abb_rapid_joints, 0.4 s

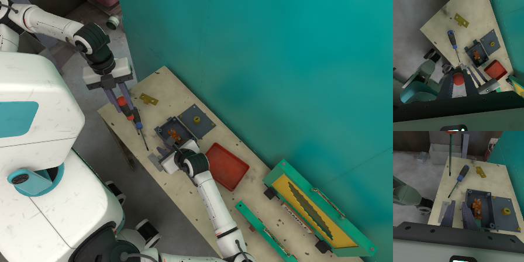R joints 53 46 -73 118 -102 53 -22, 378 -7 61, 5 66 -75, 100 -7 0, 21. L joints 102 51 -81 123 -69 87 132, 347 125 243, -2 -26 -97, 84 -53 12, 28. Torso joints 341. Base. Camera 158 -332 1049, 33 26 -91, 69 -72 4
T_ROB_R: MoveAbsJ [52.9,45.8,-73.1,118.3,-102.5,52.7,-22.4], vmax, fine, tool0;
T_ROB_R: g_MoveTo 21.1;
T_ROB_L: MoveAbsJ [101.9,50.8,-81.2,123.2,-68.5,86.7,131.7], vmax, fine, tool0;
T_ROB_L: g_MoveTo 27.6;
Set_torso [340.9];
Set_base [0.0,0.0,0.0];

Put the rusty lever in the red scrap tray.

T_ROB_R: MoveAbsJ [61.2,36.0,-74.6,105.7,-99.5,60.8,-23.2], vmax, fine, tool0;
T_ROB_L: MoveAbsJ [102.0,50.7,-81.1,123.2,-68.4,86.8,131.7], vmax, fine, tool0;
T_ROB_L: g_MoveTo 0.1;
Set_torso [340.0];
